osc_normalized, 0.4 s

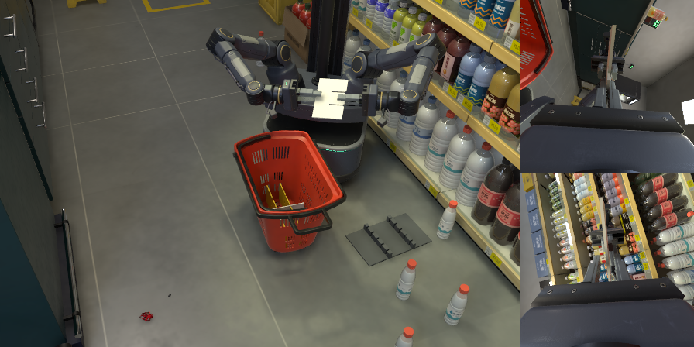R 545 61 699, -1 100 8, -26 7 -96, 25. L 545 139 704, 2 -100 -8, 25 -7 96, 3. Base. Camera 2052 240 1664, -73 -19 -66, -25 97 0

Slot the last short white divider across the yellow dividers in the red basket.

[0.000, 0.012, 0.003, 0.003, -0.012, 0.002, 1.00, 0.000, 0.000, 0.000, 0.000, 0.000, 0.000, 1.00, 0.000, 0.000, 0.000]
